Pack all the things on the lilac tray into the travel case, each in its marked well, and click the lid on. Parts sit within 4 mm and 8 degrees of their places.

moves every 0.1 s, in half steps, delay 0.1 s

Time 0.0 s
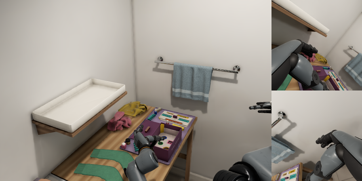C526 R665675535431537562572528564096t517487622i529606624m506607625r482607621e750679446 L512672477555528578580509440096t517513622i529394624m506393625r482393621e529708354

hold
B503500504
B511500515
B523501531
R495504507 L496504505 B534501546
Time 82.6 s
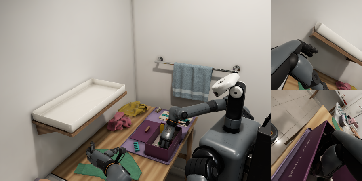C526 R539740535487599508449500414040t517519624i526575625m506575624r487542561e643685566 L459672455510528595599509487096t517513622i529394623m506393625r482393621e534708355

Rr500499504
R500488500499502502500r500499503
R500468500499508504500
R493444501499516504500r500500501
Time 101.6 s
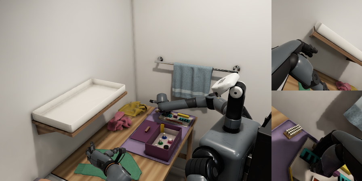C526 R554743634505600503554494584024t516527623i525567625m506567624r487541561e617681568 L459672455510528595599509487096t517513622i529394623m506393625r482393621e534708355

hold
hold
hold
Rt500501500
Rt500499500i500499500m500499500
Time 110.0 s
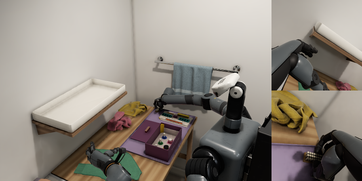C526 R541747658499600501459498591007t517529607i525561609m506544574r487540566e610681567 L459672455510528595599509487096t517513622i529394623m506393625r482393621e533708355

R500472500i500496499m500500497r500500497
R500466500t501503499m500500497r500500497
R500472500m500500497r500500497
R500484500t500504499i500496499m500500497r500500497
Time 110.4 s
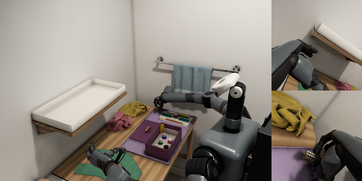C526 R541742658499600501460498591006t518529607i525559609m506544570r487540562e611678568 L459672455510528595599509487096t517513622i529394623m506393625r482393621e533708355

R500494500m500500497r500501498
R500498500m500500497r500501498
hold
hold
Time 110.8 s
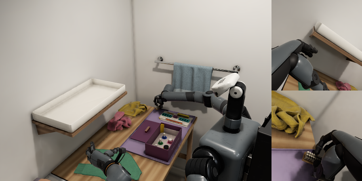C526 R541740658499600501459498591005t517530607i525559609m506544567r487541559e612677568 L459672455510528595599509487096t517513622i529394623m506393625r482393621e533708355

hold
R500486500500506500500
R501470498500514500500
R504456495502524501500
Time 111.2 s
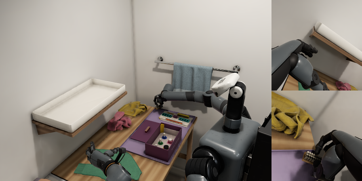C526 R541738658499600501462498593005t517530607i525559609m506544566r487541558e612677568 L459672455510528595599509487096t517513622i529394623m506393625r482393621e533708355

R509450493504530500500
R514448491504534500500
R520450488504536501500
R528454483504536501500
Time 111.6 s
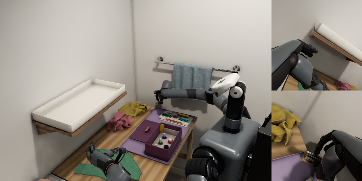C526 R543727656499600505485495599005t517530607i525559609m506544565r487541558e616673569 L459672455510528595599509487096t517513622i529394623m506393625r482393621e533708355

R535462477502534501500e533474503
R541476473502534501500
R544490470502536501500
R546506471504536501500
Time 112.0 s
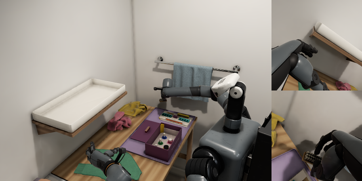C526 R551720651500600508512492599005t517530607i525559609m506544565r487541558e623668570 L459672455510528595599509487096t517513622i529394623m506393625r482393621e533708355

R543522472504534501500
R538534476501534503500
R532542480501536503500
R524548484503536503500
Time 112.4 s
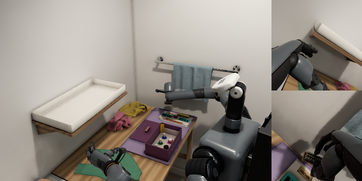C526 R560724646500599512538489592005t517530607i525559609m506544565r487541558e629669570 L459672455510528595599509486096t517513622i529394623m506393625r482393621e533708355

R518554488503534503500
R512554492503532503500e474522500
R509550495504530501500
R503536497504524501500
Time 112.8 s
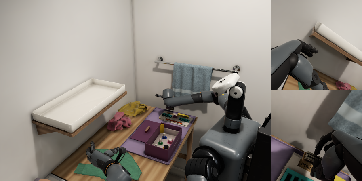C526 R564736643501599515560488579005t517530607i525559609m506544565r487541558e626674570 L459672455510528595599509487096t517513622i529394623m506393625r482393621e533708355

R501526498501516503500
R501512498500508500500
hold
R500500500500500500500
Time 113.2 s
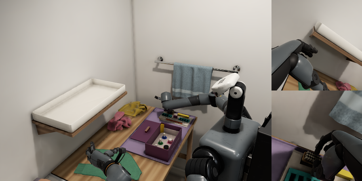C526 R564740643502599516568487572005t517530607i525559609m506544565r487541558e622677569 L459672455510528595599509487096t517513622i529394623m506393625r482393621e533708355

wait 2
R500506500502500501500
R500512500
R500512500
R501510498
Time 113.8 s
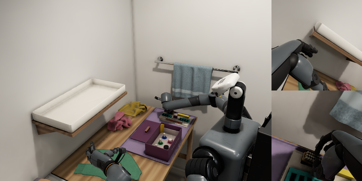C526 R564742643502599516568487572005t517530607i525559609m506544565r487541558e622678569 L459672455510528595599509487096t517513622i529394623m506393625r482393621e533708355

R500506494
R501502492497500501500
R501502496490500503500
R501506503481500503500
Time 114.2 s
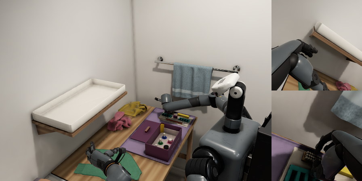C526 R564743642501599516568488572005t517530607i525559609m506544565r487541558e622679569 L459672455510528595599509487096t517513622i529394623m506393625r482393621e533708355

R499506504481500503500
R499504504487500501500
hold
hold
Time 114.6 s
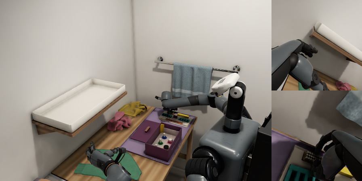C526 R564744642499600504569498573005t517530607i525559609m506544565r487541558e620679569 L459672455510528595599509487096t517513622i529394623m506393625r482393621e533708355

hold
Rt501502500i500498499
Rt500500501i500499500
Rt500499500i500501500
Rt500498500i500502500
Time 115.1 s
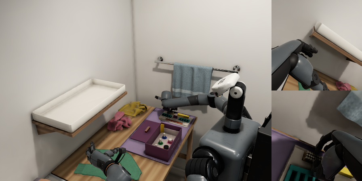C526 R564744642499600503569498573005t517530608i525559610m506544565r487541558e620679569 L459672455510528595599509487096t517513622i529394623m506393625r482393621e533708355

Rt500497500i500503500
Rt500495500i501507500m500500502r500500502
Ri501507500m500500505r500499505
Rt500498500m500499507r500499506
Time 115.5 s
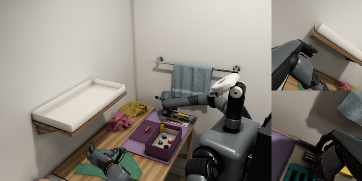C526 R564745642499600503569498573011t517526608i525564609m506544566r487541559e620679569 L459672455510528595599509487096t517513622i529394623m506393625r482393621e533708355

Rm500500506r500499505
Rm500500504r500500504
R500488500500496500500t500498500i500502500m500500503
R500470500500490500500m500500502
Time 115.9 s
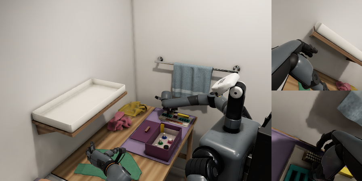C526 R564744642500600503568498573014t517525608i526567609m506544573r487540566e620679569 L459672455510528595599509487096t517513622i529394623m506393625r482393621e533708355

R500448496500480500500
R500432489500470500500e548458504
R499424480501464498500e550452505
R495422470501464498500
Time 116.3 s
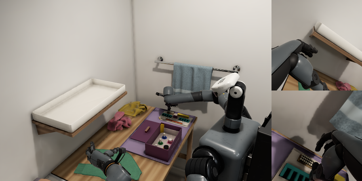C526 R564732641499600503555498584017t517523608i526569609m506544575r487540566e626673570 L459672455510528595599509486096t517513622i529394623m506393625r482393621e534708355

R493430458498464499500
R491434451498462499500
R493444443499462497500
R490452434501462498500
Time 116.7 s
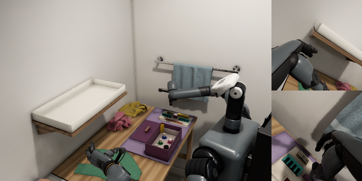C526 R562717631499600503529497596017t517523608i526569609m506544575r487540566e638664569 L459672455510528595599509486096t517513622i529394623m506393625r482393621e533709355

R488464428498462499500
R487474424498464499500
R488486422498464499500
R489498420498462499500
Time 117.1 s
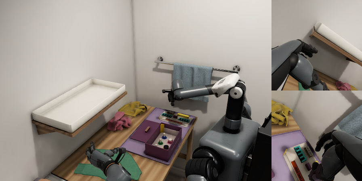C526 R559710615499600503501497600017t517523608i526569609m506544575r487540566e647659566 L459672455510528595599509486096t517513622i529394623m506393625r482393621e533709355

R489510420499462497500e527482487
R487520424499464497500
R488530428498464499500
R489544431498462499500
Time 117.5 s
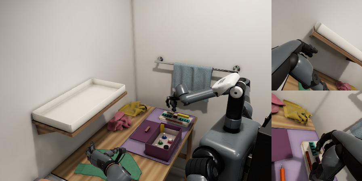C526 R556713598500600502472498596017t517523608i526569609m506544575r487540566e654655563 L459672455510528595599509486096t517513622i529394623m506393625r482393621e533708355

R490554440500462500500
R491564451500462500500
R493570463498464499500
R495572474497466501500
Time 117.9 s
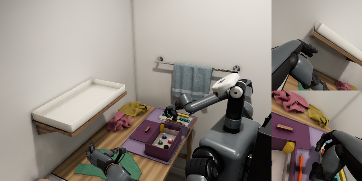C526 R554725586500600502446498584017t517523608i526569609m506544575r487540566e657657562 L459672455510528595599509487096t517513622i529394623m506393625r482393621e533708355

R498564484497470501500
R500548494500478500500
R500530500500488500500
R500512500500494500500
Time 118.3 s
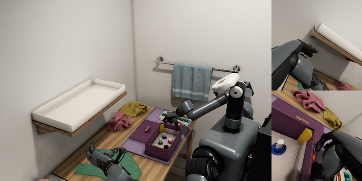C526 R554738583501600501430500572017t517523608i526569609m506544575r487540566e658661562 L459672455510528595599509487096t517513622i529394623m506393625r482393621e533708355

hold
hold
hold
hold
R500522500499502502500
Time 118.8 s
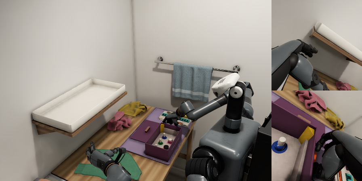C526 R554738583500600501429499571017t517523608i526569609m506544575r487540566e658662562 L459672455510528595599509487096t517513622i529394623m506393625r482393621e533708355

R499544502
R499552502e491522507
R499544502
R503524508
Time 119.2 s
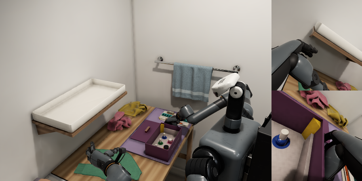C526 R554747583500600501430499571017t517523608i526569609m506544575r487540566e656665563 L459672455510528595599509487096t517513622i529394623m506393625r482393621e533708355

R511508515
R514500519
R514500519
R513500520
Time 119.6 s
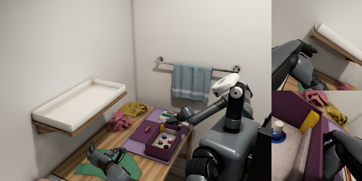C526 R556749586500600501430499571017t517523608i526569609m506544575r487540566e657666563 L459672455510528595599509487096t517513622i529394623m506393625r482393621e533708355

R510498517
R503496508
R499494497
hold
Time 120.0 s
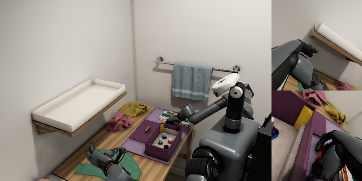C526 R558749589500600501430499571017t517523608i526569609m506544575r487540566e658665562 L459672455510528595599509487096t517513622i529394623m506393625r482393621e533708355

hold
hold
R500492500500494500500
R500482500500488500500t500503500i499497500
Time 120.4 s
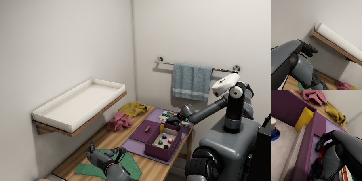C526 R557748588500600501429499571017t517523608i526569609m506544575r487540566e658665562 L459672455510528595599509487096t517513622i529394623m506393625r482393621e533708355

R500478500500480500500t500501500i500498499
R500478500500472500500t501504499i500496498m500500498r500500498
R500476500501468498500t500504500i500497500m500501500r500500501
R500474500501464498500t500501500i500498500m500500499r500499500
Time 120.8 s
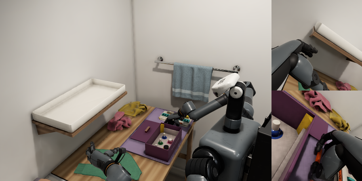C526 R557743588500600501418499558013t517525607i526566608m506544574r487540566e660661561 L459672455510528595599509487096t517513622i529394623m506393625r482393621e533708355

R500472500501462498500i500499501m500500501r500500501
R502472501503464499500i500499500
R502472501501464498500t501502499i500497499m500500499r500501498
R502472501501462498500t500501500i500499500m500500501r500500501
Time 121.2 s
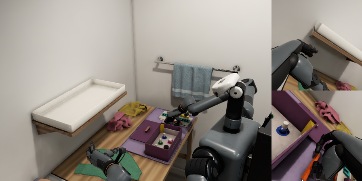C526 R558738588501600502406500533011t517526608i526564609m506544575r487540566e661656560 L459672455510528595599509487096t517513622i529394623m506393625r482393621e533708355

R502472501501462498500t500502500i500501500r500500501
R502472501501462498500m500500501
R502472501501462498500
R504476500499462497500
